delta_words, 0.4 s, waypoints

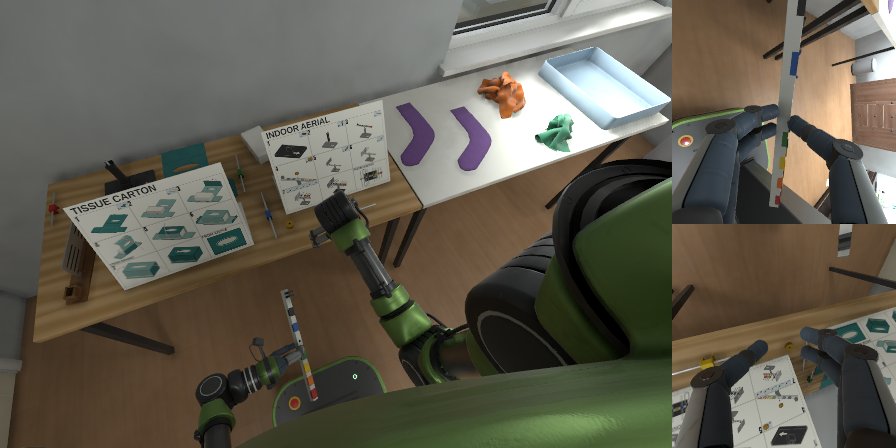R -30 778 403, -41 91 12, -86 -33 -39, 35, tips 0 -27 145, 12 26 147, -12 26 147. L -110 933 128, 52 69 50, 78 -63 7, 8, tips 0 12 144, 12 -13 146, -12 -13 146. Base. Camera 1708, 0 86 50, 100 0 0

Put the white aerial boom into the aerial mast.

R left 108 up 46 near 10 tipnear 1 ccw 28 tipright 3 open 1t500500500i500500500m500500500 L left 15 up 64 away 93 tipaway 5 ccw 22 tipright 18 close 8t500482491i500516493m500515494 B500500500
